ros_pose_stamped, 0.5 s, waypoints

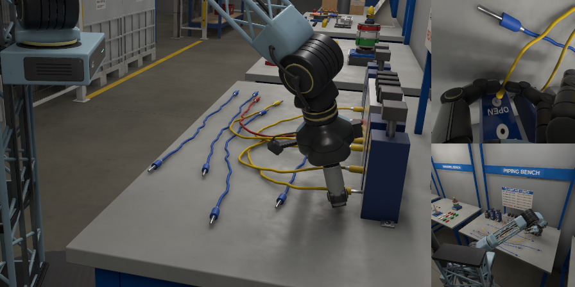R 686 -500 870, 32 23 -92, 9 96 27, 6, tips 0 -17 157, 30 121 160, 0 13 159, -30 117 163. Base. Camera 368 -1426 1293, 9 94 -33, 100 -8 4
pose: {position: {x: 0.6859, y: -0.5004, z: 0.8700}, orientation: {x: 0.064, y: 0.978, z: 0.125, w: 0.154}}
gripper: {position: 0.0060}
thumb: {thumb_x: 0.0000, thumb_y: -0.0165, thumb_z: 0.1566}
index: {index_x: 0.0303, index_y: 0.1211, index_z: 0.1602}
middle: {middle_x: 0.0000, middle_y: 0.0127, middle_z: 0.1587}
ring: {ring_x: -0.0303, ring_y: 0.1172, ring_z: 0.1635}
base: {forward: 0.0000, left: 0.0000, turn_left: 0.000}

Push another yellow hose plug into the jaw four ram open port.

pose: {position: {x: 0.6933, y: -0.5048, z: 0.8745}, orientation: {x: 0.064, y: 0.978, z: 0.125, w: 0.154}}
gripper: {position: 0.0000}
thumb: {thumb_x: 0.0000, thumb_y: -0.0002, thumb_z: 0.1479}
index: {index_x: 0.0303, index_y: 0.1053, index_z: 0.1714}
middle: {middle_x: 0.0000, middle_y: -0.0132, middle_z: 0.1427}
ring: {ring_x: -0.0303, ring_y: 0.1089, ring_z: 0.1699}
